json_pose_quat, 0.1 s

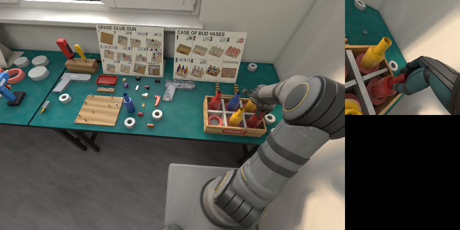R 449 -228 147, 0 -3 -100, 40 -92 2, 17, tips 12 25 105, 18 54 105, 3 54 105. Base. Head 4 57. Camera 9 163 770, 54 4 -84, 7 -100 0
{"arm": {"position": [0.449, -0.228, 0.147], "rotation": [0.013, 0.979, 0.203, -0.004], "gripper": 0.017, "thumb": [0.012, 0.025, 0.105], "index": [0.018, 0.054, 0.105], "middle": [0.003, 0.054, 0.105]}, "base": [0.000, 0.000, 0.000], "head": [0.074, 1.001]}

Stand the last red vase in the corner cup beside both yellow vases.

{"arm": {"gripper": 0.002, "thumb": [0.014, 0.034, 0.103], "index": [0.017, 0.048, 0.104], "middle": [0.003, 0.051, 0.104]}}
